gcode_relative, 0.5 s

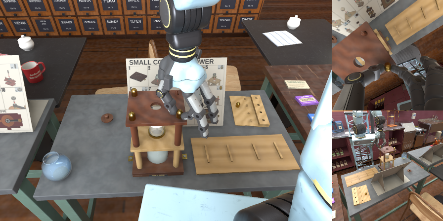R 407 184 319, -2 -1 -100, -44 -90 2, 14, tips 0 -20 175, 30 94 177, 0 17 177, -30 94 176. Camera -33 167 765, 70 9 -71, 13 -99 1

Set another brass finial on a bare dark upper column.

G91 G1 X0.0 Y0.0 Z0.0 A0.0 B0.0 C0.0 S16.4
M100 (thumb) 0.0 -10.7 3.9
M100 (middle) 0.0 17.7 6.8
